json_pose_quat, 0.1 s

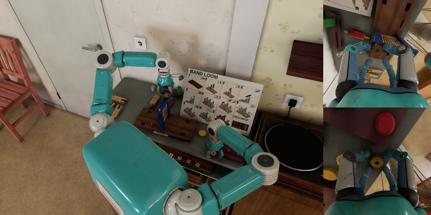R 434 -106 19, 1 0 -100, -100 1 -1, 46, tips 0 -30 123, 30 0 123, 0 29 123, -29 0 123. L 452 254 228, 0 0 -100, -14 -99 0, 42, tips 0 27 123, 27 0 123, 0 -28 123, -28 0 123. Base. Camera -191 -486 1125, 44 54 -72, 72 -69 -8
{"right": {"position": [0.434, -0.106, 0.019], "rotation": [0.005, -0.702, 0.712, -0.001], "gripper": 0.046, "thumb": [0.000, -0.030, 0.123], "index": [0.030, 0.000, 0.123], "middle": [0.000, 0.029, 0.123], "ring": [-0.029, 0.000, 0.123]}, "left": {"position": [0.452, 0.254, 0.228], "rotation": [0.001, 0.998, -0.068, -0.001], "gripper": 0.042, "thumb": [0.000, 0.027, 0.123], "index": [0.027, 0.000, 0.123], "middle": [0.000, -0.028, 0.123], "ring": [-0.028, 0.000, 0.123]}, "base": [0.000, 0.000, 0.000]}

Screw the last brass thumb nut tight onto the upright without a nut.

{"right": {"gripper": 0.037, "thumb": [0.000, -0.023, 0.123], "index": [0.021, 0.000, 0.123], "middle": [0.000, 0.021, 0.123], "ring": [-0.021, 0.000, 0.123]}, "left": {"thumb": [0.000, 0.028, 0.123], "index": [0.028, 0.000, 0.123], "ring": [-0.027, 0.000, 0.123]}}
